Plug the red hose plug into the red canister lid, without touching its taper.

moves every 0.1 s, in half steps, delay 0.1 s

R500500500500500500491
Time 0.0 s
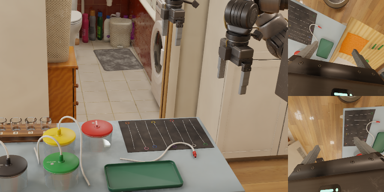C526 R533652693500600500536500407110e586583729 L570645576500600500537500407110e636580569

R501504494500498500500
R505512485500494502468
R511526468498486502500
R515544448495478503460
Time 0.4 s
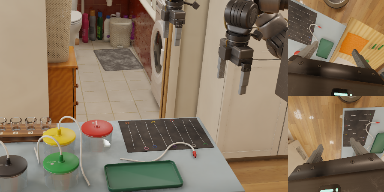C526 R534653691499600500539500408080e585584729 L570645576500600500537500407110e636580569

R519560428493468503471
R522570415493464505472
R526574409491462504500e467528483
R528576406491460504500e460540477
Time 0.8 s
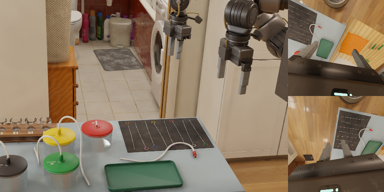C526 R537663679498600496555498416033e580589729 L570645576500600500537500407110e636580569

R528578406491458504500e453548470
R528578406491460504500
R526578405491460504500
R526578405491460504500
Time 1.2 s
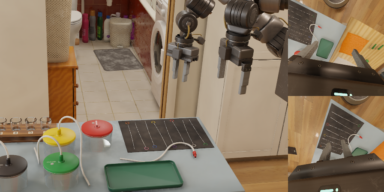C526 R542680658497599489578496437033e572597722 L570645576500600500537500407110e636580570

R529578404491458506500
R528578406491458506500e474540431
R528578406491460504500e477540426
R528578406491460504500
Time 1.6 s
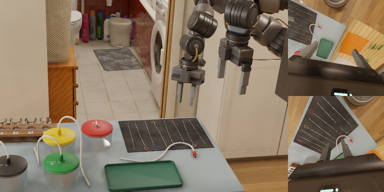C526 R547696639497599483592496461033e565605710 L570645576500600500537500407110e636580569

R528578406491460504500
R526578405491460506500
R525572413492462507500
R523564421493466505500e499546428
